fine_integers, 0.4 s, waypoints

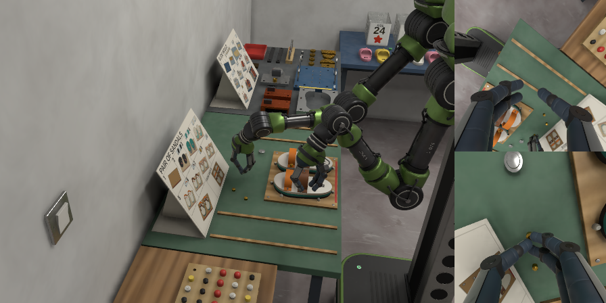R 691 1 46, 0 0 -100, -96 27 0, 0, tips 0 -5 145, 12 9 147, -12 2 145. L 437 300 230, 0 0 -100, 86 51 0, 23, tips 0 20 145, 12 -19 147, -12 -19 146. Base. Camera 452 1485 1139, 16 -81 -56, -98 -20 0
69111,144,4573,19018,-25003,-39,0,0,-525,14455,1152,855,14667,-1151,249,14522,43704,30017,23021,-15593,-27272,-54,2251,0,2046,14546,1152,-1905,14676,-1151,-1924,14646,0,0,0

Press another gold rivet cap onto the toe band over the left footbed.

56998,6489,10717,16701,-26573,-31,0,0,320,14074,1152,9,14330,-1151,-161,14351,43671,30032,23022,-15594,-27275,-51,2250,0,2053,14501,1152,-1893,14681,-1152,-1935,14640,-15,-5,-1
